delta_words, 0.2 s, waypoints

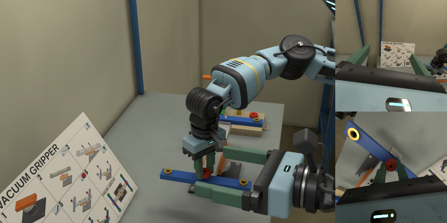R 67 667 866, 0 100 0, -80 0 -60, 29. L 60 388 506, -89 8 45, 46 9 88, 110. Base. Camera 825, -2 48 88, 100 5 0

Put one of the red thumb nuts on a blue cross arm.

R right 2 down 1 tipnear 1 cw 27 close 28 L right 0 B500500500
